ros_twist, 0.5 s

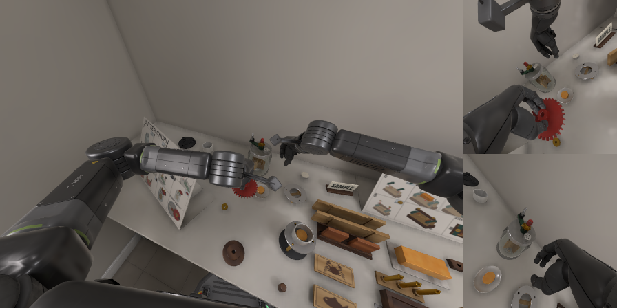R 502 -150 201, 0 0 -100, 100 8 0, 22, tips 15 28 124, 24 65 125, 6 66 125, -10 40 66, -21 39 59. L 373 2 200, 0 0 -100, -97 25 -1, 17, tips 15 -31 124, 24 -64 125, 6 -62 125, -10 -43 56, -22 -42 51. Base. Head 7 46. Camera 73 9 651, 69 9 -72, 12 -99 0

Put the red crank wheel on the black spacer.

right_twist: {linear: {x: 0.000, y: 0.001, z: 0.000}, angular: {x: 0.00, y: 0.00, z: 0.00}}
right_gripper: {position: 0.023}
right_thumb: {thumb_x: 0.000, thumb_y: 0.000, thumb_z: 0.000}
right_index: {index_x: 0.000, index_y: 0.000, index_z: 0.000}
right_middle: {middle_x: 0.000, middle_y: 0.000, middle_z: 0.000}
right_ring: {ring_x: 0.000, ring_y: 0.000, ring_z: 0.000}
right_little: {little_x: 0.000, little_y: 0.000, little_z: 0.000}
left_twist: {linear: {x: 0.058, y: 0.091, z: 0.208}, angular: {x: 0.00, y: 0.01, z: 0.22}}
left_gripper: {position: 0.002}
left_thumb: {thumb_x: 0.000, thumb_y: 0.000, thumb_z: 0.000}
left_index: {index_x: 0.000, index_y: 0.000, index_z: 0.000}
left_middle: {middle_x: 0.000, middle_y: 0.000, middle_z: 0.000}
left_ring: {ring_x: 0.000, ring_y: 0.000, ring_z: 0.000}
left_little: {little_x: 0.000, little_y: 0.000, little_z: 0.000}
cmd_vel: {linear: {x: 0.000, y: 0.000}, angular: {z: 0.000}}
head: {pan: 0.00, tilt: 0.00}
